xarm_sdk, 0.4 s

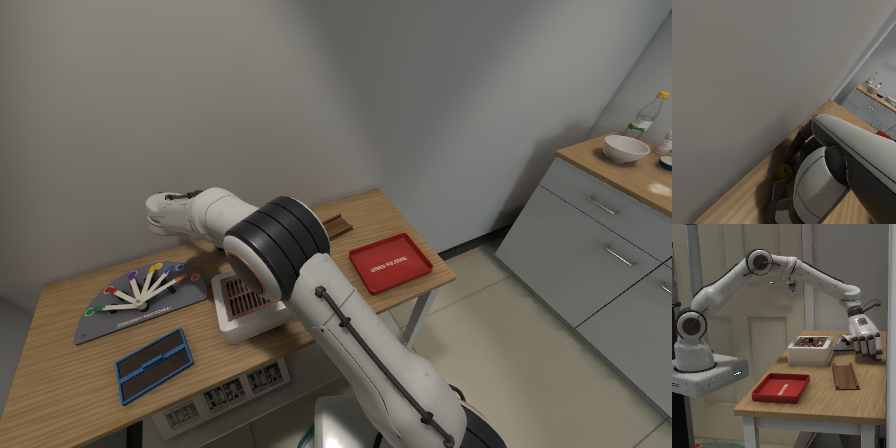R 641 428 -2, 15 9 -98, 65 -76 3, 21, tips 24 37 154, 24 96 156, 9 62 106, -14 57 94, -30 56 84. Base. Camera 23 154 671, 70 -4 -71, -6 -100 0
arm.set_servo_cartesian([640.5, 428.0, -1.5, 178.1, -10.0, 41.2])
arm.set_gripper_position(132)
arm.move_thumb(23.6, 36.6, 154.4)
arm.move_index(23.9, 96.3, 156.2)
arm.move_middle(9.1, 61.8, 105.6)
arm.move_ring(-14.0, 56.9, 93.8)
arm.move_little(-30.4, 55.5, 84.3)
base.move(0.0, 0.0, 0.0)

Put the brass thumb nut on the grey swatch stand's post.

arm.set_servo_cartesian([640.8, 427.6, -3.3, 178.2, -10.1, 41.1])
arm.set_gripper_position(103)
arm.move_thumb(24.3, 40.4, 154.6)
arm.move_index(24.4, 92.3, 156.2)
arm.move_middle(9.1, 61.9, 104.9)
arm.move_ring(-14.0, 57.0, 93.8)
arm.move_little(-30.0, 55.5, 84.5)
base.move(-0.1, 0.0, 0.0)
